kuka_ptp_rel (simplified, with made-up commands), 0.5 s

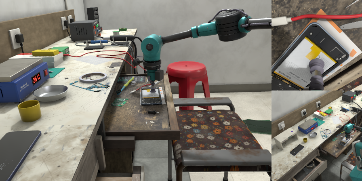R joints 117 62 -96 50 -84 77 18, 519 -473 7, 0 0 -100, -52 -86 0, 0. Torso joints 248. Camera 515 421 362, 8 -93 -36, -100 -6 -5

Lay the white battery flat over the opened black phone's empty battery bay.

PTP_REL {A1 0.09, A2 -0.14, A3 -0.09, A4 -0.07, A5 -0.20, A6 0.22, A7 0.17}
GRIP(40.0)
